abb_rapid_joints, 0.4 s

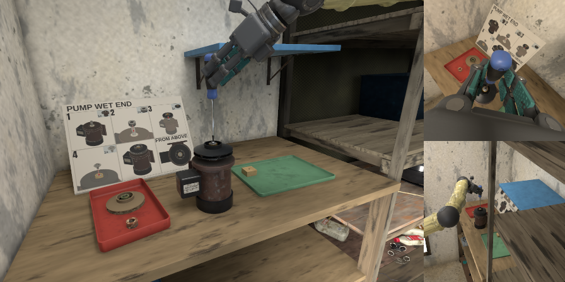R joints 129 35 68 104 81 48 54, 846 -14 356, 71 32 -62, 42 -91 1, 32. Torso joints 527. Camera 392 316 365, 79 -54 -30, -57 -82 -3
MoveAbsJ [128.8,35.3,68.0,104.3,80.6,47.5,54.2], vmax, fine, tool0;
g_MoveTo 32.1;
Set_torso [526.8];

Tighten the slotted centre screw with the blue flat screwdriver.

MoveAbsJ [129.8,33.7,66.8,105.0,77.0,50.6,62.4], vmax, fine, tool0;
g_MoveTo 0.0;
